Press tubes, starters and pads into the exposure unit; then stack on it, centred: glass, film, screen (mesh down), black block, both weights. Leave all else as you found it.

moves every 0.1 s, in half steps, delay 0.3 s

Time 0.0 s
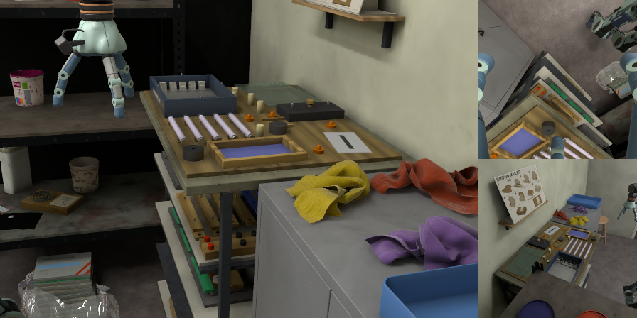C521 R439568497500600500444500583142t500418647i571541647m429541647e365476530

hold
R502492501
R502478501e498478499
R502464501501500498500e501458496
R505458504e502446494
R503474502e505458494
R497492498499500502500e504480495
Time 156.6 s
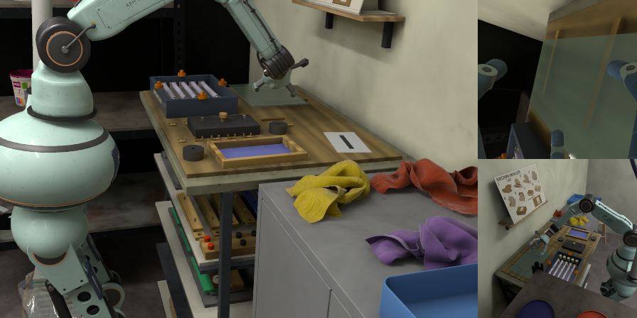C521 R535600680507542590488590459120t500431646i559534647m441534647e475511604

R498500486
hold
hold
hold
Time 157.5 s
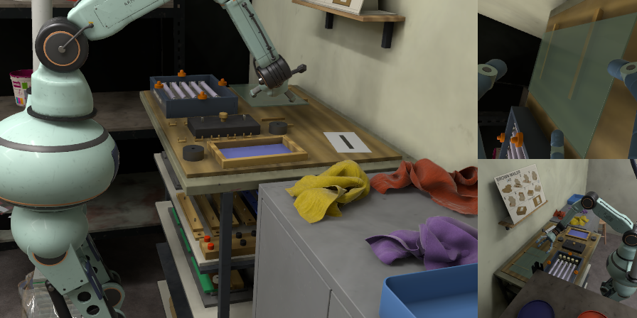C521 R533601669506537592491593463121t500431646i559534647m441534647e477510596

R497514500502500491500
R497514500500500493500
R498514503500498493500m499506500
R499510504501492496500
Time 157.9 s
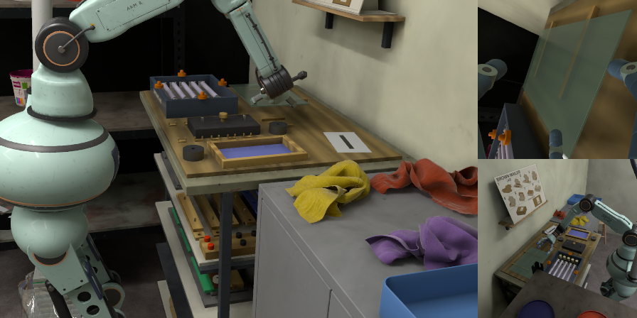C521 R533606668505535594496594465120t500431646i559534647m441531647e479515596

R501506506502488497500m498508499
R502502507502488497500m498509499
R501504506501488498500m498510499
R500504507503486500500m498510499
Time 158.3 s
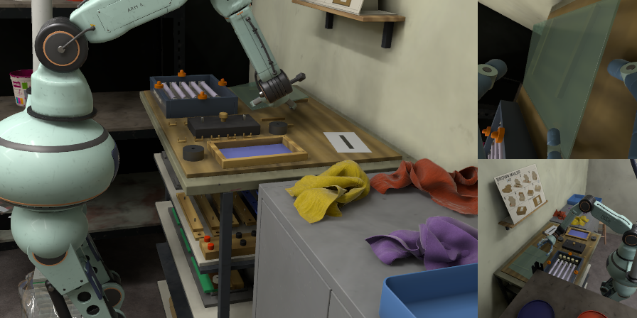C521 R532608669504534594500594466119t500431646i559534647m441528647e480517596

R501504506504486498500m498511499
R501504506504486498500m497512499
R501504506504486498500m497513498
R501504506506486499500m498513498
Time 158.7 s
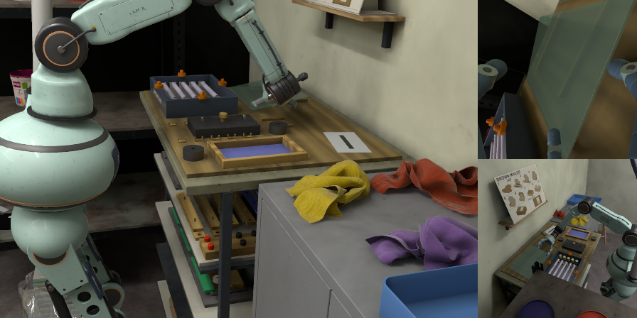C521 R532607670495532595504595468119t500431646i559534647m441529647e482521596

R501504506506486499500m498514498
R501506506504488498500m498515498
R500506503504492498500
R500506503502496497500m498516497
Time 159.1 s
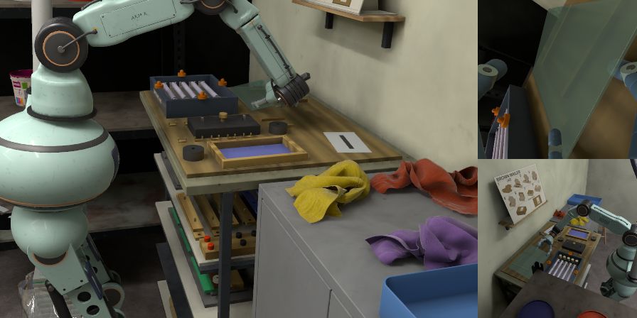C521 R532607671485528595507596472120t500431646i559534647m441530647e484526596

hold
Rm498517497
hold
R500506500500500497500m497518497
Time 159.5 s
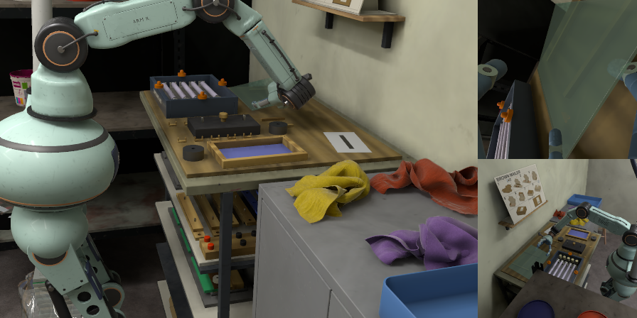C521 R532607672479525594508597476120t500431646i559534647m441531647e485530597

R503502500499500502500
R506496502498500506500m497518497
R507492500498498509500
R507490500500498510500m498513497
R508488499502500514500m499510497
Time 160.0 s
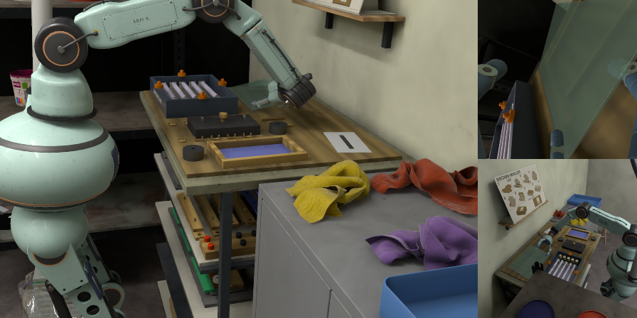C521 R532606672478525594505597475121t500431646i559534647m441535647e485530597

R508486499503500517500i500499500m501506498
R508484499504500518500m502501500
R508486499504498518500m503497501
R505490496502494514500i499497500m503495502
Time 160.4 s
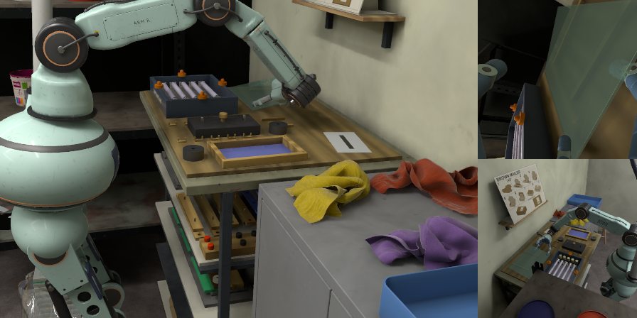C521 R533604672475523594495597475128t500431646i560536646m439549644e486532597

R504492495498490509500i499497501m503494502
R500494493498486503500m503494502
R499498492498484499500i499496501m500491502
R499500492500484497500m498491501
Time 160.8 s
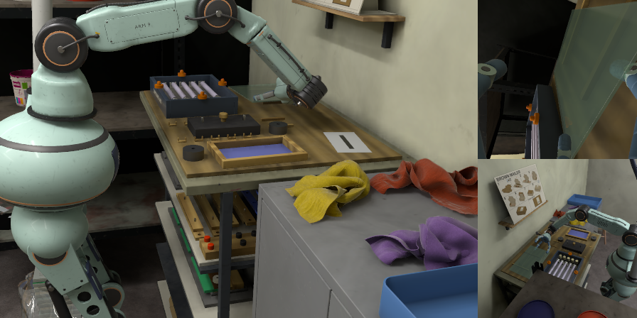C521 R535601671469518594484596477126t500431646i560536646m441546645e487537596

R499502492501482498500
R499500492501482498500
R498500493501482498500
R498498493503482500500i498496500
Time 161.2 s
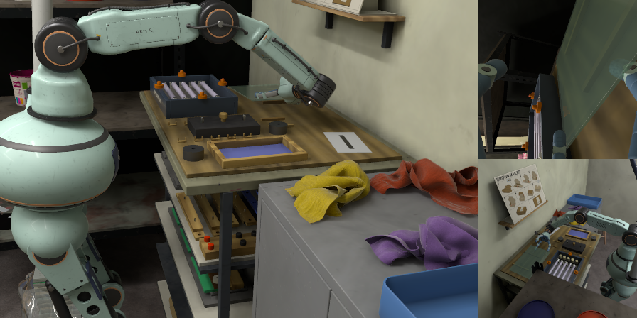C521 R534601670458519589486595474122t500431646i560535647m441536647e488543596

R498502493506484499500
R498506493509488492500i497497500
R499510494514492481500
R501512496519496474500i498497501
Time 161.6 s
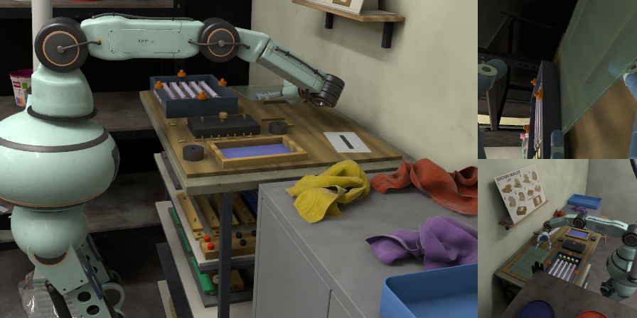C521 R534601668447518583490596473121t500431646i560534646m441535647e489554596

R502514497518500471500
R501510498515504473500
R500508500512508477500i499498501
R498504503506512485500i500498500
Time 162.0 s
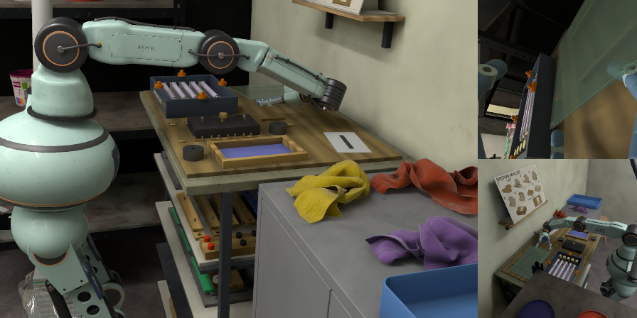C521 R533604667445517582505598483120t500432646i559534646m441534647e489562596

R495502506500516493500
R494500508498518496500i501499500
R494498508498518496500i502499500
R494498508498518496500
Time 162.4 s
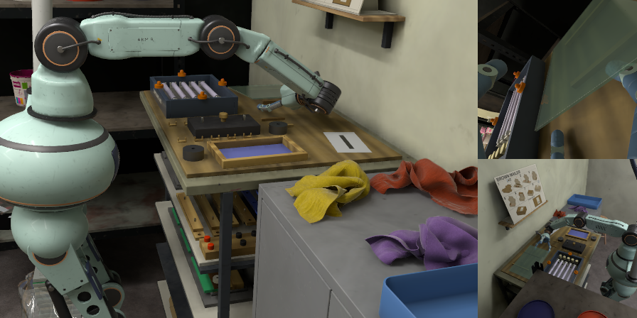C521 R534605667453518587518598490120t500432646i557533647m441534647e489553595

R494500508500518497500
R494500508500518497500i502498500
R494500508501518498500
R492500507501518498500
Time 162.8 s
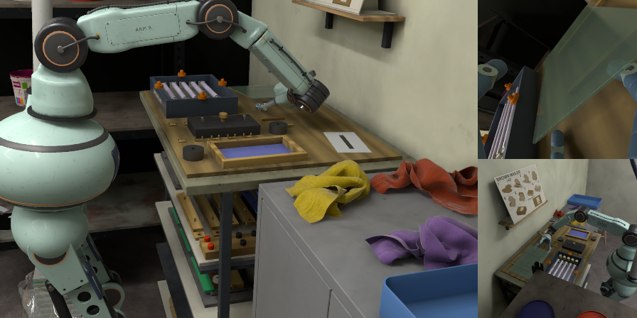C521 R533605669465520591518597486121t500432646i558534647m441534647e488540595

R494500508503518500500
R497498508503514502500
R499498504503510510500i500498500
R503496502501506518500
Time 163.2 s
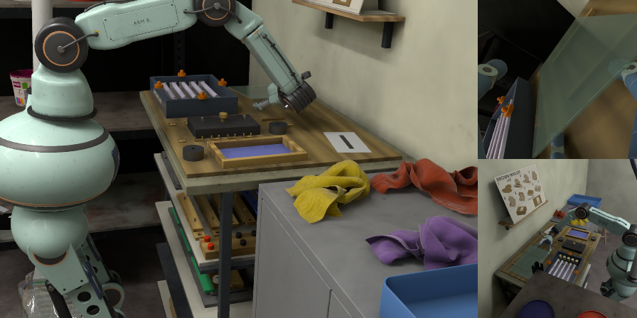C521 R532605671479519596517597484121t500432646i560535647m441534647e486532596

R506496502501500523500
R506496502501496523500i499497500
R503498502499494522500i499499500
R502498504498492513500i499501500m500498500
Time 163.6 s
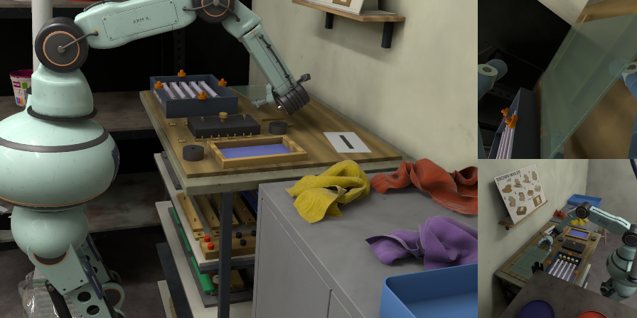C521 R532605672484516597506599485122t500432646i560535647m441535647e485530596

R501500506499488504500
R499498504504488498500
R499496502506492495500
R498494499509496492500m499497500
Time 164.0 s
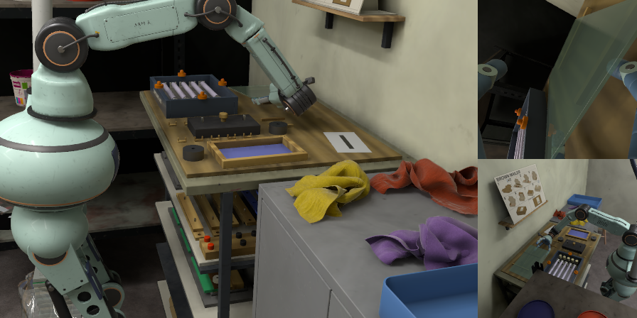C521 R533604673478514597495599485121t500432646i559533647m441536647e487535597

R497492498510500490500
hold
R498498499501500498500
Rm500497500
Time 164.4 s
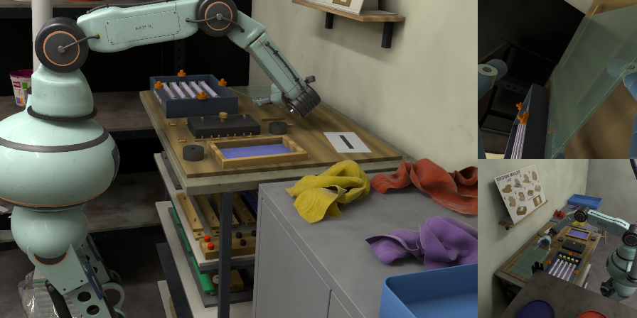C521 R532603673473510596501599490121t500431646i559534647m441536646e487539597

hold
Rt500509500
Rt500532500
Rt500535503
Rt500536500
Rt500541486
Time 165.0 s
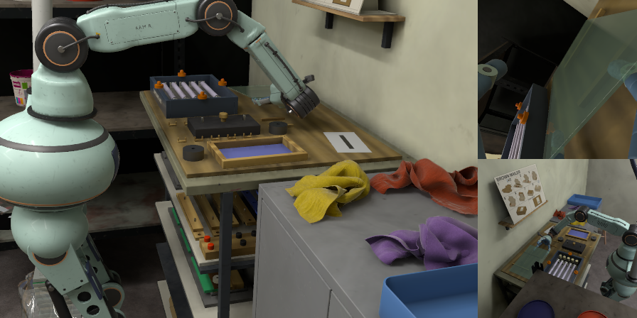C521 R532603673473509596502600491120t500433646i559535647m441535646e487538597

Rt500544472
Rt500539469m499497501
Rt500528473
Rt500521479
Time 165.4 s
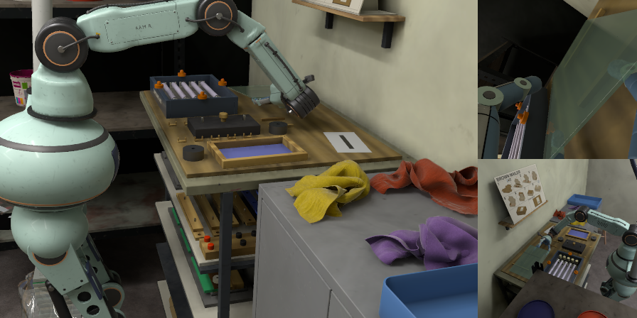C521 R532603673473509596502600491090t500478646i559535647m441535646e487538597

Rt500515486m500497500
Rt500517488
Rt500516487
Rt500515469
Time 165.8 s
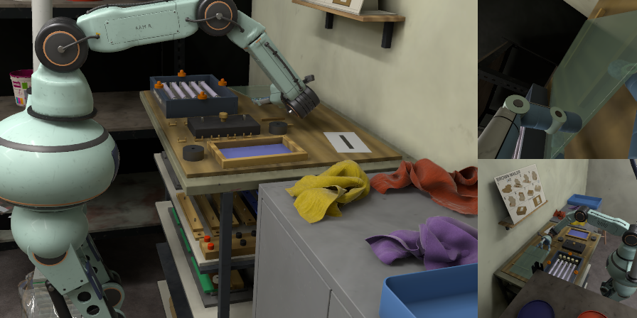C521 R532603673473509596503600491090t500520614i559536646m440537647e487538597

R500498500t500515463
R500486500500500503500t500515470
R501472498503500502500
R501454498506500505500
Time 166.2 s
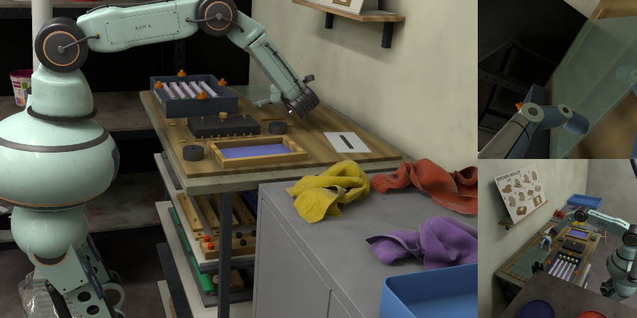C521 R532603673473508596503600492102t500526616i559546645m440547644e487538597

R501440498509500504500
R500430497509500504500
R497424498512500504500
R488424496515500503500
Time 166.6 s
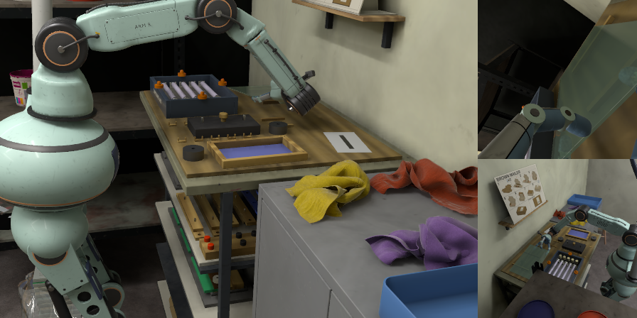C521 R532597673473504596502600496106t500529615i560548644m440549643e487536597

R473432490515500503500
R447454478512500504500
R422476465510500503500
R410490461
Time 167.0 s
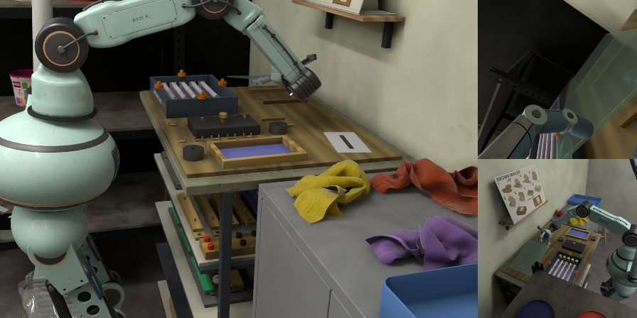C521 R531582673473497596499600503111t500531614i560553642m439551643e484527596

R407496461
R404500459
R405500460507496500500
R404498459
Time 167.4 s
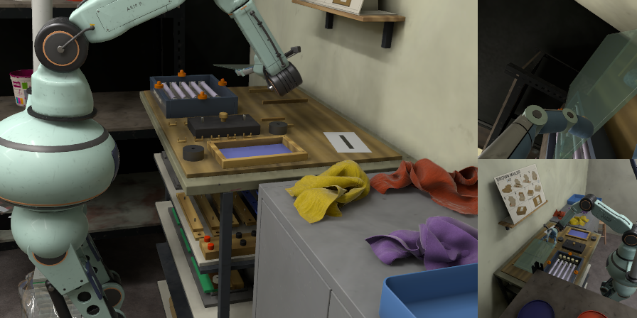C521 R516575666474492596498600507111t500531614i560553642m439552643e479513593

R404500459
R408500460
R411500462507498500500
R419498465
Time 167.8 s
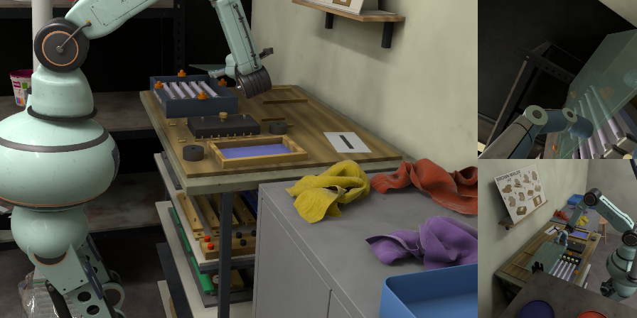C521 R496575658474491596497600509111t500531614i560553642m439551643e474503590

R436500473
R453500480
R469500488
R485498494
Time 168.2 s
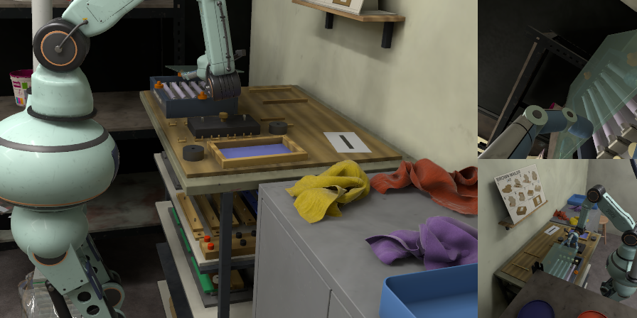C521 R477576649474490596497599510111t500530614i560553642m439552643e471498586

hold
R500498500506500502500
hold
R500498500507500500500
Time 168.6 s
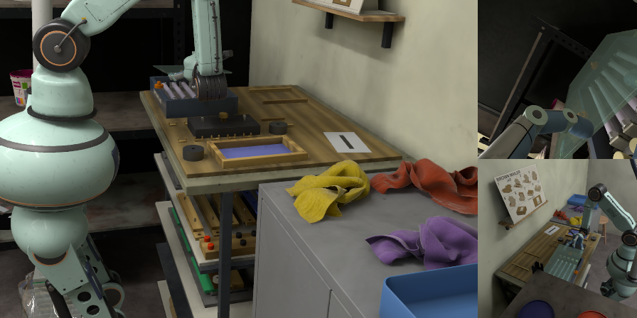C521 R470576646474490596497599510111t500530614i560553642m439552643e470497585

hold
hold
R501510506
R503520510504498498500
